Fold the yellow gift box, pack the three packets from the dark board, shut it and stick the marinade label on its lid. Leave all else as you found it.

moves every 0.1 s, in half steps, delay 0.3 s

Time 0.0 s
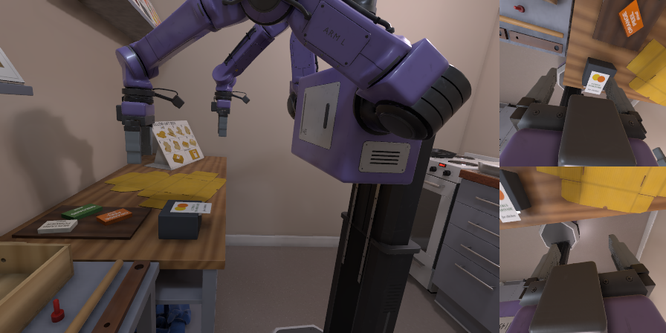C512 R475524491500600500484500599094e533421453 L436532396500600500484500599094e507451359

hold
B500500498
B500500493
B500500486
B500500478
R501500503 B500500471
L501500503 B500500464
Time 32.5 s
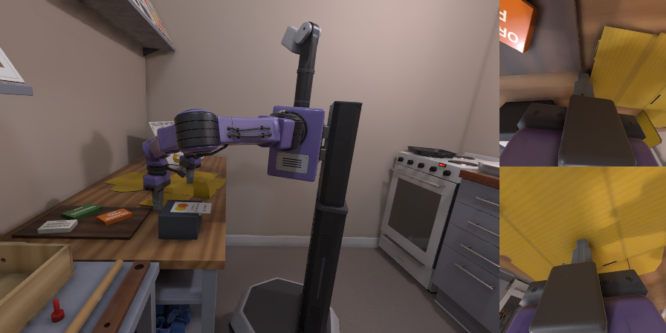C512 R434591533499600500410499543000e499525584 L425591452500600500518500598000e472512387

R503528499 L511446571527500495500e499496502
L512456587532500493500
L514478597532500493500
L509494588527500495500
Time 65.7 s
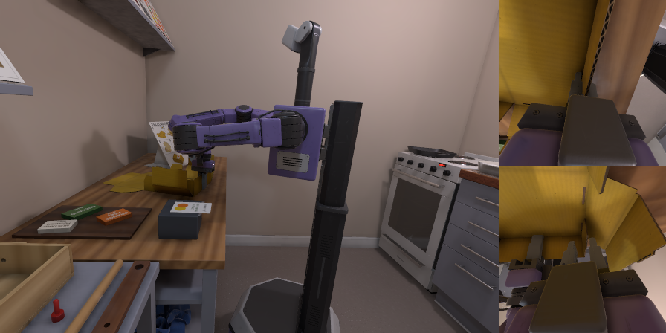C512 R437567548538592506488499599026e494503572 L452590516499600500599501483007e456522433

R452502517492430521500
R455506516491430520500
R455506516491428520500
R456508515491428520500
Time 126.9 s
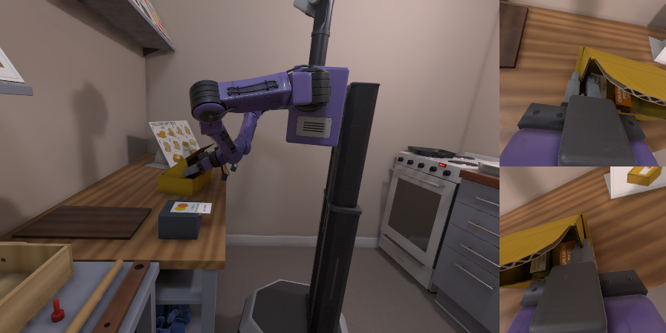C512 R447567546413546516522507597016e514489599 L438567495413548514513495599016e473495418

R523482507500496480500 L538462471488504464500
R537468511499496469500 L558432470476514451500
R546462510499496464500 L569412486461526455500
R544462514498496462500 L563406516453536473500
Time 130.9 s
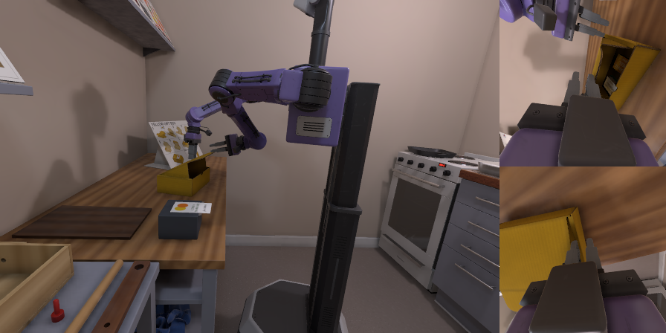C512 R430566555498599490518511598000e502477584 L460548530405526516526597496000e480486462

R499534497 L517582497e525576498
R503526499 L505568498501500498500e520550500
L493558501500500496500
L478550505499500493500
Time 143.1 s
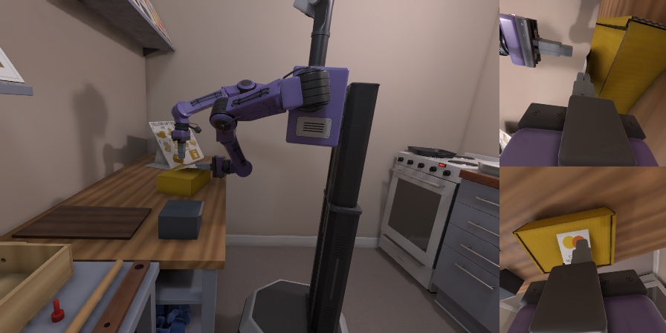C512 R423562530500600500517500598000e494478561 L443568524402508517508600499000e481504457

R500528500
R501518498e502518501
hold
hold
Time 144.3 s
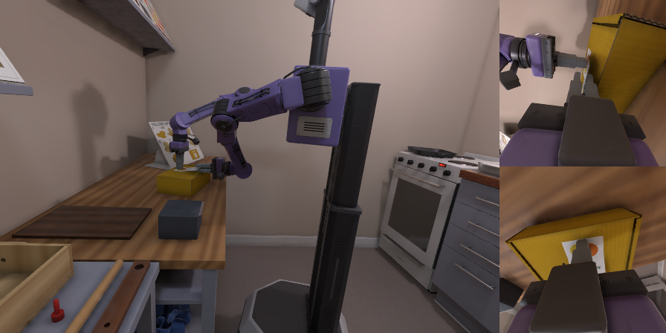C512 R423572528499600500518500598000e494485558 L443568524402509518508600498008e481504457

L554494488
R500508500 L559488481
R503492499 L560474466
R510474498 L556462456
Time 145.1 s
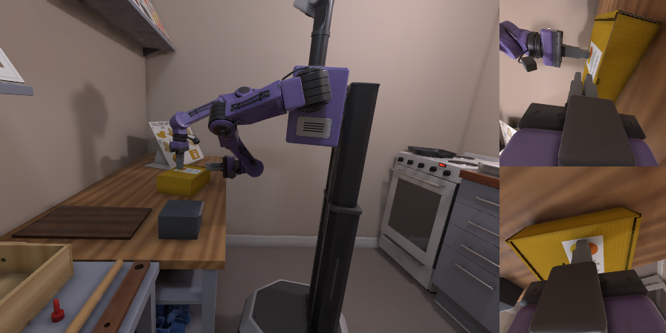C512 R423570527500600500518500598000e494481561 L458563517402509518509600498008e479507448

R513536500
R503520499
R501492498
R508474497e505482513
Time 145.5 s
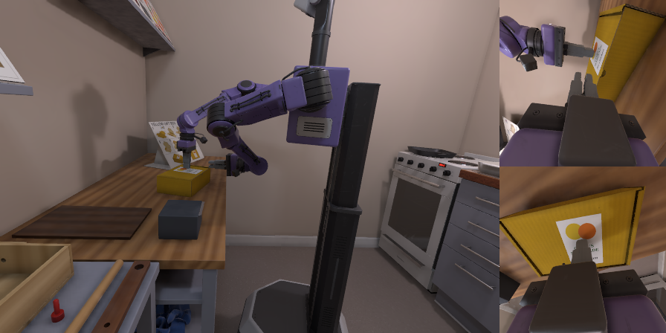C512 R432572526500600500518500598000e495477565 L460561516402509518508600498008e479508447

R534470494e508468526
R562482489
R560512490
R536534493
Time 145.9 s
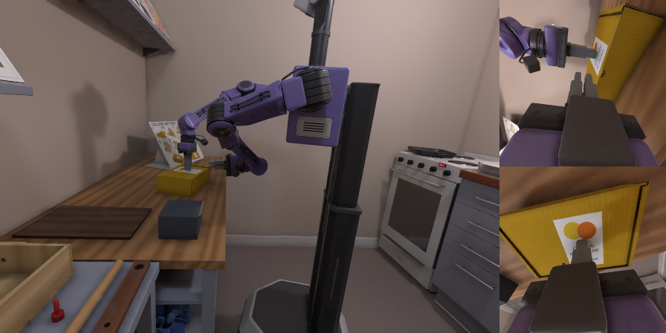C512 R433570526500600500518500598000e496474567 L459561516402509517509600499008e479508447

R512534497
R503518499
R499486502
R499468502
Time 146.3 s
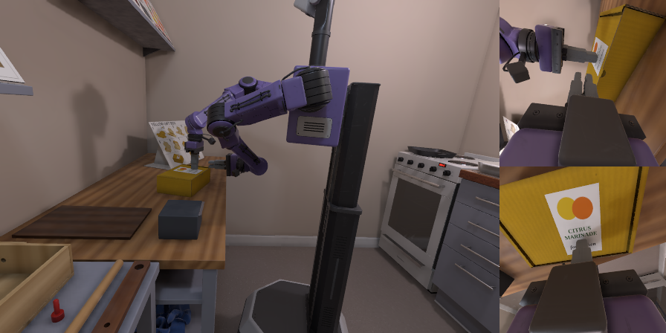C512 R442572524499600500518500598000e496472569 L460561516402508517508600499008e479508447

R499464502
hold
R503492499
hold
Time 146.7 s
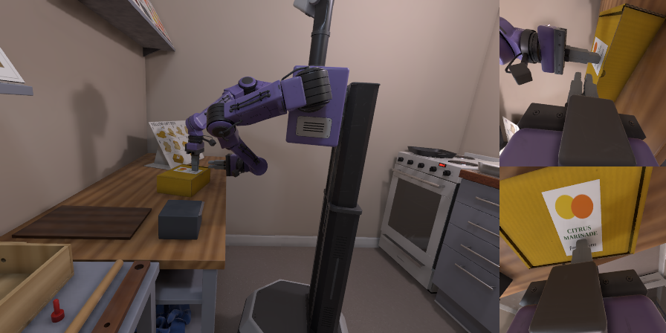C512 R442570524500600500518500598000e497469569 L459561516402509517508600499008e479508447

L500500500
R499494502500500500540 L498496495500500500540
R499464513500500500540e509482518 L496480467500500500540
R500434529500500500540e520464533 L489462433500500500540
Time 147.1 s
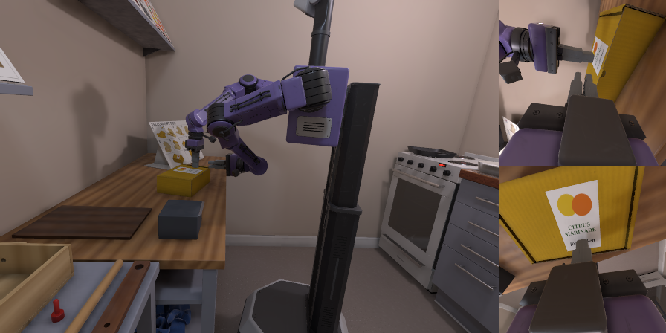C512 R442568524500600500518500598000e497469569 L459561516402509517508600499008e479508447

R501422555500500500523e529456551 L485448409500500500516
R503428579e537458562 L484446406
R503438597e541468568 L488460435
R504444604e544474567 L493480468
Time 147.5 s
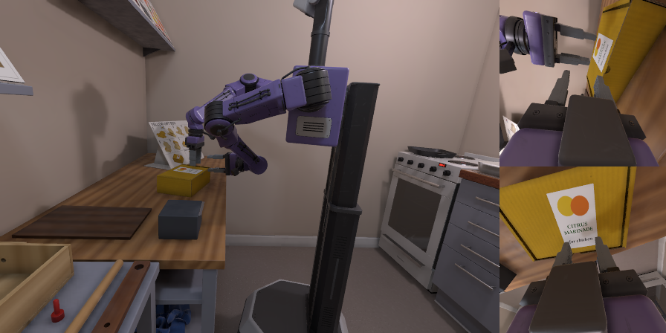C512 R442561527500600499518501598059e500464574 L458557509402509518509600498048e475503439

R504446605e545478563
R503448601e543482555
R503464570
R502482534
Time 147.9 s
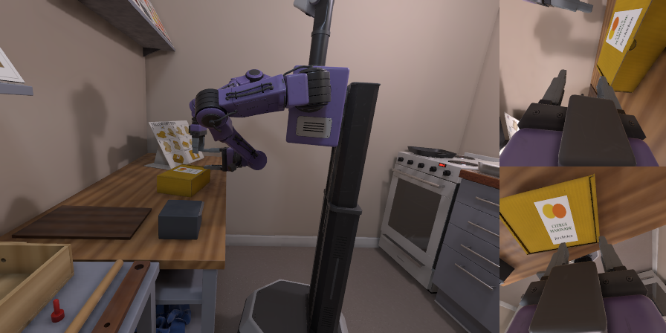C512 R442550543499600499518501598060e507458586 L456551499402509518509600498060e473499431

hold
hold
hold
hold
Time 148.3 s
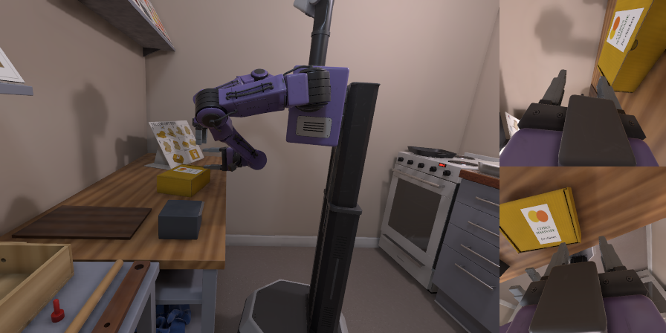C512 R443544555500600499518501598060e511457591 L456551499402509518508600498060e473499431

hold
hold
hold
hold
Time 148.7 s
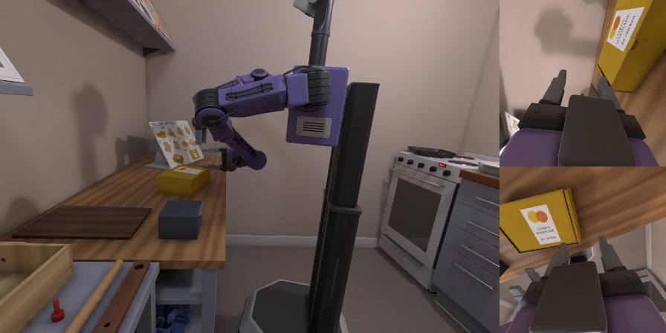C512 R442544555500600500518501598060e511457591 L456551499402509517509600498060e473499431

hold
hold
hold
hold
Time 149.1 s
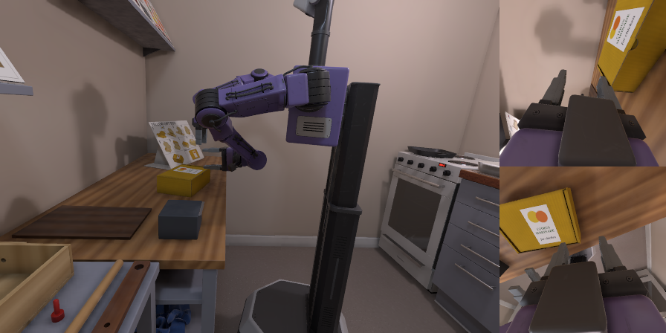C512 R442544554500600500518500598060e511457591 L456551499402509517509600499060e473499431

hold
hold
hold
hold
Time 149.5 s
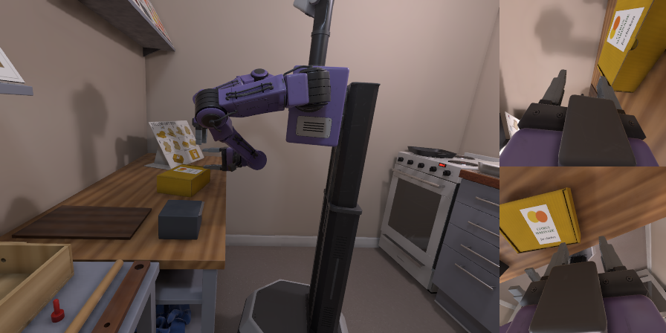C512 R443544555500600500518500598060e511457591 L456551499402509518508600498060e473499431

done
